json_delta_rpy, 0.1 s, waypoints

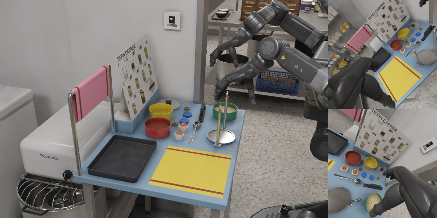R 429 78 1123, 0 0 -100, 100 0 0, 96, tips 15 -12 123, 21 106 124, 4 106 125, -13 107 122, -28 104 102. L 264 394 1137, 0 -1 -100, -100 0 0, 96, tips 15 12 123, 21 -106 124, 4 -106 125, -13 -107 122, -28 -104 102. Base. Camera -65 1448 1642, 45 -77 -45, -86 -50 0

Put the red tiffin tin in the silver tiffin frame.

{"right": {"position": {"x": 0.1, "y": 1.6, "z": 0.1}, "rotation": {"roll": -0.1, "pitch": 0.0, "yaw": 0.0}}, "left": {"position": {"x": 0.1, "y": 1.5, "z": -0.6}, "rotation": {"roll": 0.1, "pitch": -0.1, "yaw": 0.0}}, "base": {"forward": 8.1, "left": 66.9, "turn_left": 7.6}}
